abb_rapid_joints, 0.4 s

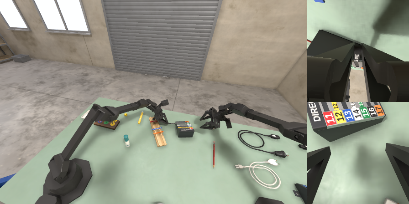R joints 20 24 91 40 56 96, 490 -197 85, 5 58 -81, 99 -10 -2, 66. L joints 32 52 57 53 63 -64, 501 24 36, -16 -74 -65, 93 12 -35, 8. Camera -76 16 680, 77 15 -63, 19 -98 0
T_ROB_R: MoveAbsJ [20.2,24.1,91.0,39.8,55.6,95.8], vmax, fine, tool0;
T_ROB_R: g_MoveTo 66.0;
T_ROB_L: MoveAbsJ [31.9,52.0,56.9,53.2,62.8,-64.3], vmax, fine, tool0;
T_ROB_L: g_MoveTo 8.0;

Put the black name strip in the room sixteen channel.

T_ROB_L: MoveAbsJ [32.6,50.6,58.8,52.4,60.6,-62.3], vmax, fine, tool0;
T_ROB_L: g_MoveTo 3.6;
